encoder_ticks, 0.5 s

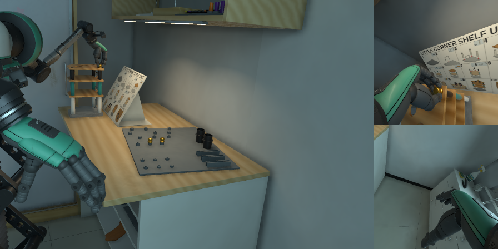R joints -5 54 42 103 64 -87 -12, 401 -549 1035, 0 0 -100, 100 0 0, 96, tips 15 -12 123, 21 106 124, 4 106 125, -13 107 122, -28 104 102. L joints -10 55 68 94 33 -98 10, 243 742 1090, -6 3 -100, -54 -84 1, 10, tips 15 -34 123, 24 -58 125, 3 -58 125, -10 -43 56, -22 -42 51. Torso joints 303. Base. Camera 540 -1001 1303, 11 95 -29, 99 -9 8
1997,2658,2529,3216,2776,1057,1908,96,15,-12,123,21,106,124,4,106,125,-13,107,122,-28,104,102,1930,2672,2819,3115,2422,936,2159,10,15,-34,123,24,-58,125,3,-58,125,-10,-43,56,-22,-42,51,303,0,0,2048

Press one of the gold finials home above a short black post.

1997,2658,2528,3216,2776,1058,1908,96,15,-12,123,21,106,124,4,106,125,-13,107,122,-28,104,102,1932,2677,2817,3111,2424,933,2159,0,18,-65,109,20,-41,118,5,-41,116,-10,-43,56,-22,-42,52,303,0,0,2048
